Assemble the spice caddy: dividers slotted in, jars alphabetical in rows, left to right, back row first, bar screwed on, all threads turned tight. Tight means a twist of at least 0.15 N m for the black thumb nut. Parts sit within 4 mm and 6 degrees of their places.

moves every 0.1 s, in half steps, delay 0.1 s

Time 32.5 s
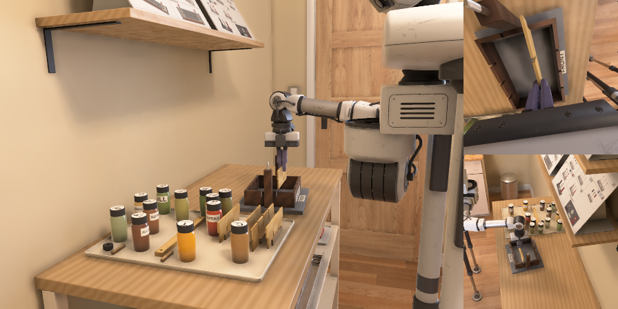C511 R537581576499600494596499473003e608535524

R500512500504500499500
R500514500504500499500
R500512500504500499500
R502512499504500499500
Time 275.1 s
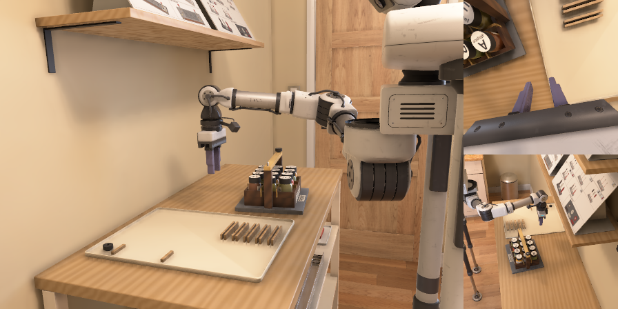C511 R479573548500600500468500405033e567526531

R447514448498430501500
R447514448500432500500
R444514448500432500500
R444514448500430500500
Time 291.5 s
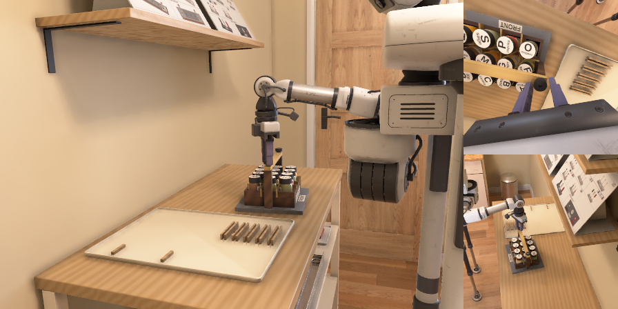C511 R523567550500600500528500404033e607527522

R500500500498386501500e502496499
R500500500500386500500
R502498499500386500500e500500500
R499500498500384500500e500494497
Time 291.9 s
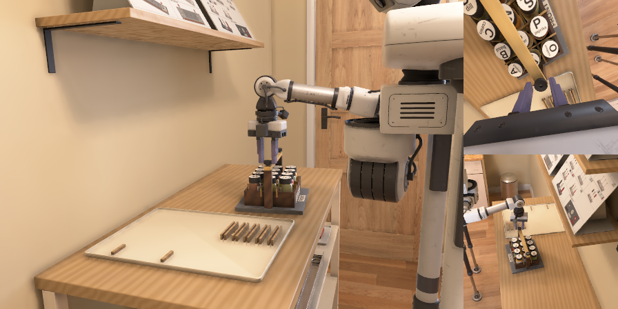C511 R523567550500600500590500456033e607527522

R500500500500386500500
R500500500500386500500e500500500
R500500500499386498500e499494498
R501500502500392500500
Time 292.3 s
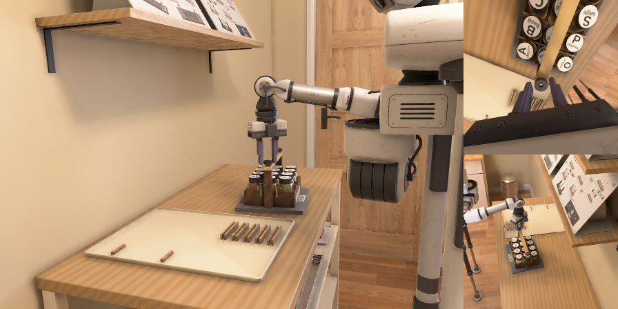C511 R523567550500600500593500537033e607527522

R500500500500432500500
R500500500500474500500
hold
hold
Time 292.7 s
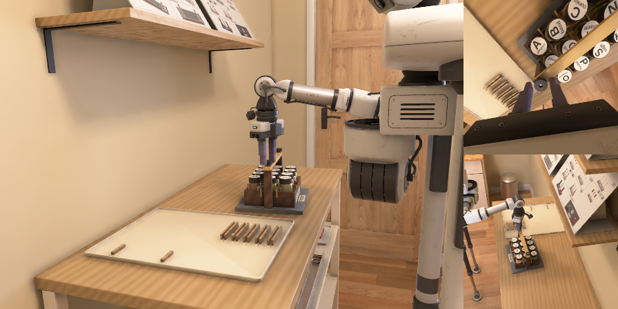C511 R523567550500600500570500572033e607528523

R500502500500502500467
hold
R500500500500500500500
hold
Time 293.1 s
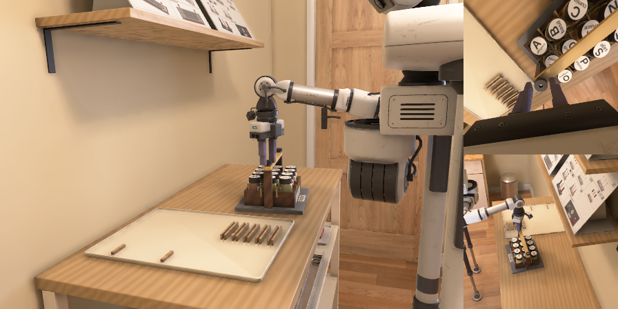C511 R523567550500600500570500571033e607528523

hold
hold
R500500500500508500500
R500500500500546500500
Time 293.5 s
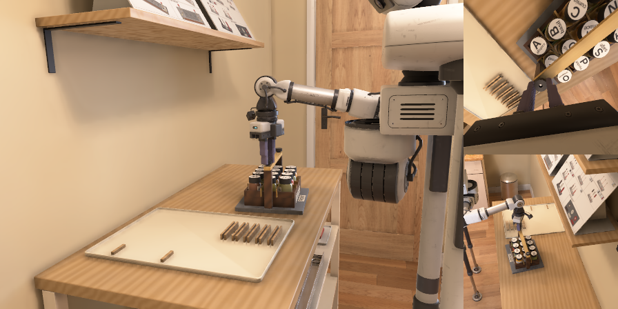C511 R523567550500600500570500571022e607528523

R500500500500588500500e502470490
R500500500500610500500
R500500500500614500500
R500500500500614500500
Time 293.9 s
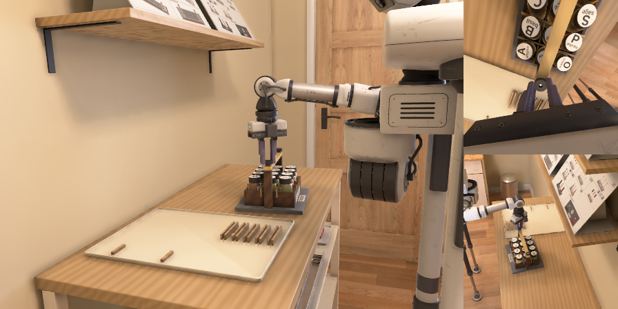C511 R523567550500600500599500516022e607524521

R500500500500614500500
R500500500500614500500e498484494
R500500500500614500500e497490497
R500500500499616498500e497498500
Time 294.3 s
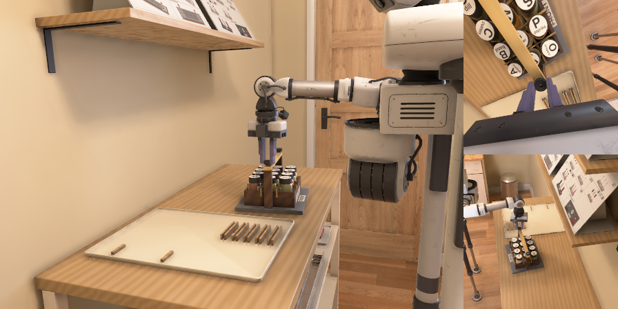C511 R523567550500600500578500438022e607518519

R500500500499616498500e497498500
R500500500502614499500e500506503
R502500499502614499500e501504502
R502500499499614498500e499494498
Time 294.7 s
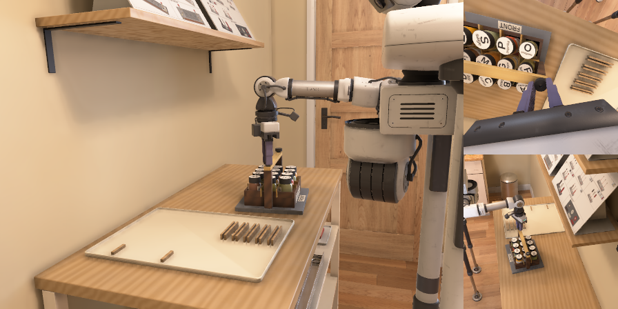C511 R523567550500600500506500400022e607518519

R502500499499614498500e500500500
R502500499500614500500
R500500497500614500500e500502500
R500500497499616498500e497496500
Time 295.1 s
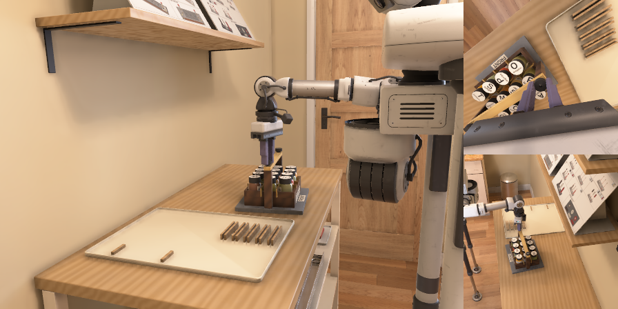C511 R523567550499600500430500428022e607517518

R500500497499616498500e498508504
R500500497499614498500e498500501
R500500497499614498500e498502501
R500500497499614498500e498500501
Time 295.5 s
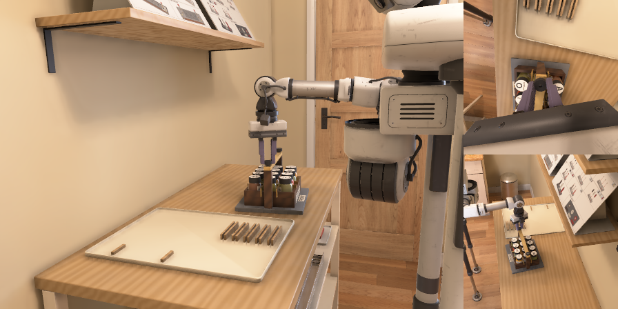C511 R523567550499600500400499504022e608518518

R500500497499614498500e498506504
R499500498499614498500e498502501
R499500498499614498500e496492498
R499500498499614498500e498500501
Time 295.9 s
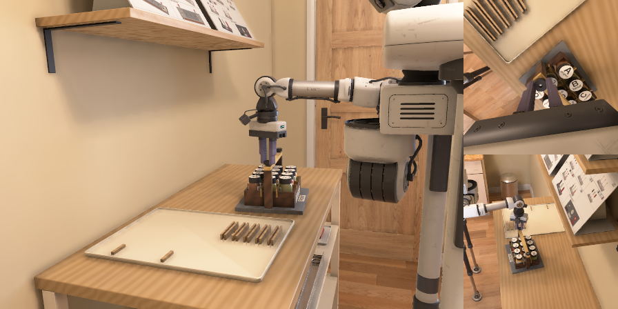C511 R523567550500600500436500576022e608518518

R499500498500608500500
R499500498500568500500e497492497
R499500498500526500500
hold
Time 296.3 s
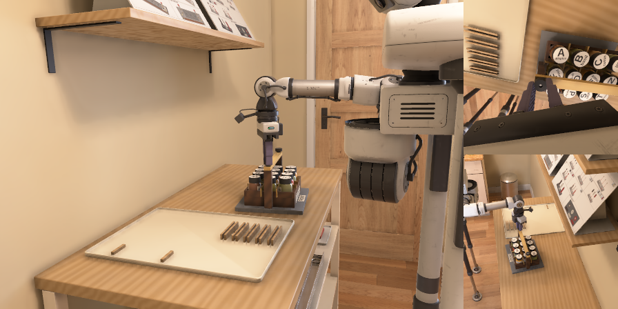C511 R523568550500600500491500600022e607516518

hold
R499500498500500500510
hold
hold
R499500498500498500500
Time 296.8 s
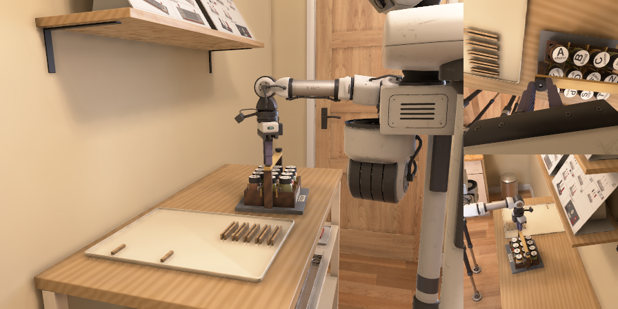C511 R523568550500600500493500600022e607516518

hold
hold
R500500500500492500500
R500500500500454500500
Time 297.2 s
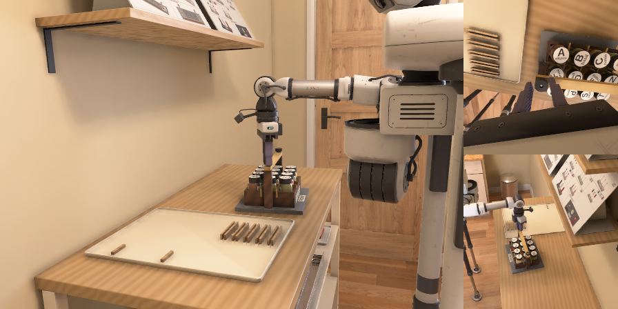C511 R523568549500600500492500600032e607516518

R500500500500412500500
R500500500500390500500
R498500501500386500500
R498500501500386500500
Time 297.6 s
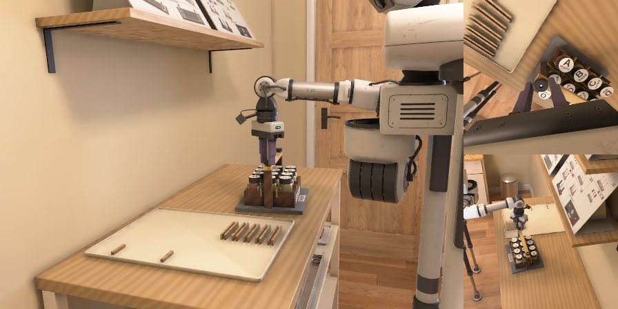C511 R523568549500600500443500582032e608521520

R501502502500386500500
R502500499500386500500e503512503
R500500500500386500500e498502501
R500500500500386500500e497504503
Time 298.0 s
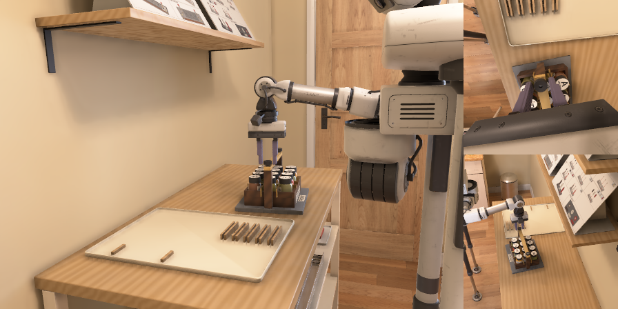C511 R523568550500600500401500513032e607527522

R500500500500386500500e500498500
R500500500500386500500
R500500500498386501500e500500500
R500502500498386501500e500494497
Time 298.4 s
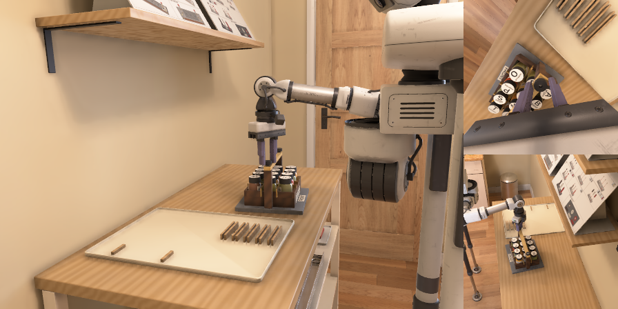C511 R523567550500600500424500436032e607527522

R500498500500386500500
R500500500500386500500e502498499
R500500500500386500500e500498500
R500500500500386500500e498502501
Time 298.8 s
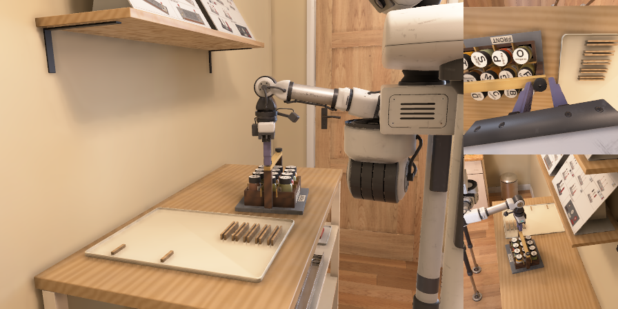C511 R523568550500600500496500400032e607527522

R500500500498386501500e502498499
R500500500498386501500
R500500500500386500500e502498499
R500502500500386500500e500494497
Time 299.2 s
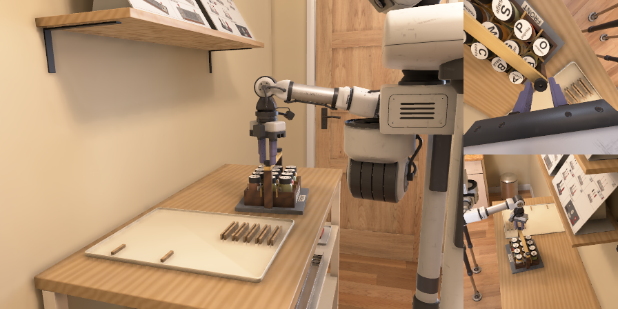C511 R523567550500600500571500430032e607527522

R500498500500386500500
R500500500500386500500e500498500
R500500500500392500500e500490497
R500500500500432500500
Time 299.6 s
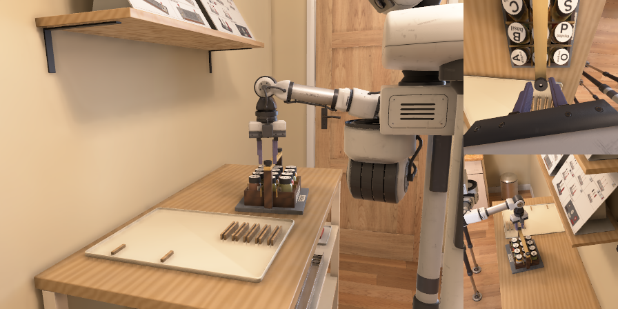C511 R523568550500600500600500506032e607527522

R500500500500474500500
hold
hold
R500500500500500500467
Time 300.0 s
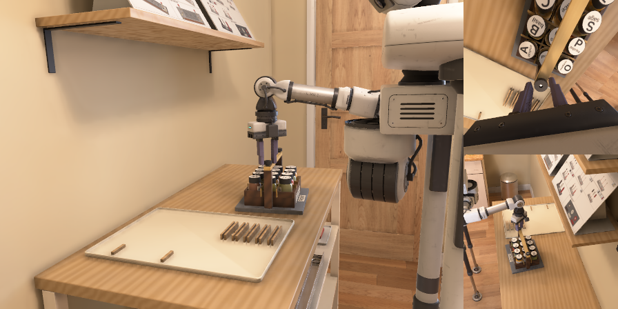C511 R523568550500600500593500536032e607527522

hold
hold
hold
hold
hold
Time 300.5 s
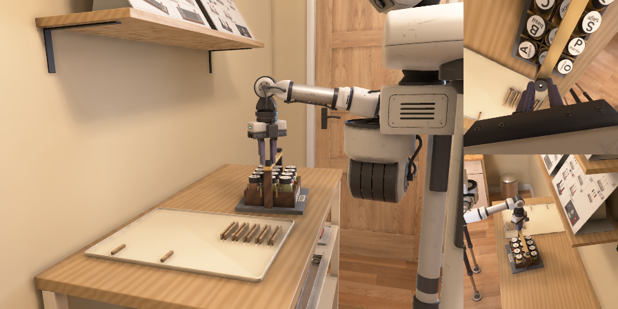C511 R523568550500600500593500536024e607527522

R500500500500508500500
R500500500500548500500
R500500500500590500500
R499500498500610500500
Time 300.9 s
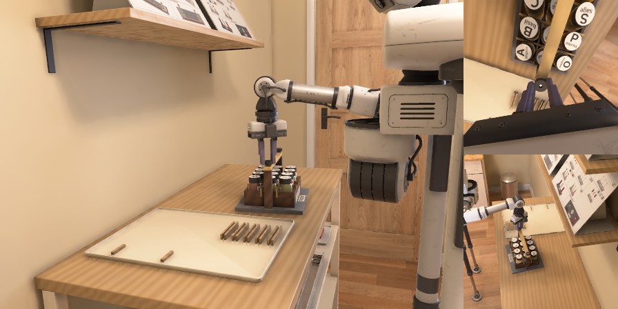C511 R523568550500600500599500514024e607526522

R499500498500612500500
R499500498500614500500
R499500498500614500500e501480492
R499500498500614500500e500492497
